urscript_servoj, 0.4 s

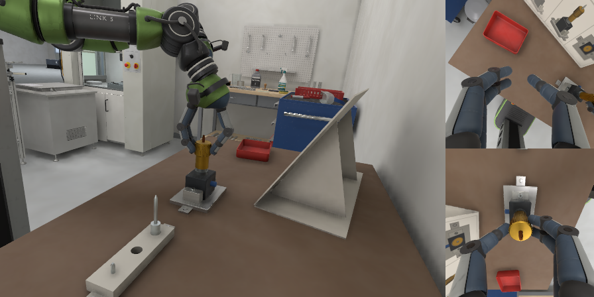R joints -36 19 72 -23 -58 -143, 558 77 122, -2 -1 -100, -100 -8 2, 27, tips 0 -23 144, 12 22 146, -12 22 146. L joints 30 -7 116 45 -86 85, 488 350 218, 40 13 -91, 45 -89 7, 25, tips 0 22 145, 12 -21 146, -12 -21 146. Torso joints 829. Base. Camera 747 -446 296, -26 92 -30, 95 29 8
servoj([-0.6221, 0.3374, 1.2503, -0.3966, -1.0159, -2.4939]) # right
rq_move(199) # right
set_thumb([0.000, -0.023, 0.144]) # right
set_index([0.012, 0.022, 0.146]) # right
set_middle([-0.012, 0.022, 0.146]) # right
servoj([0.5210, -0.1253, 2.0177, 0.7898, -1.5074, 1.4796]) # left
rq_move(204) # left
set_thumb([0.000, 0.022, 0.145]) # left
set_index([0.012, -0.021, 0.146]) # left
set_middle([-0.012, -0.021, 0.146]) # left
set_torso([0.829])
set_base([0.000, 0.000, 0.0000])

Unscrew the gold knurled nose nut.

servoj([-0.6232, 0.3315, 1.2573, -0.4054, -1.0074, -2.4851]) # right
rq_move(189) # right
set_thumb([0.000, -0.026, 0.145]) # right
set_index([0.012, 0.025, 0.146]) # right
set_middle([-0.012, 0.025, 0.146]) # right
servoj([0.5206, -0.1245, 2.0165, 0.7893, -1.5068, 1.4796]) # left
rq_move(202) # left
set_thumb([0.000, 0.022, 0.146]) # left
set_index([0.012, -0.021, 0.147]) # left
set_middle([-0.012, -0.021, 0.147]) # left
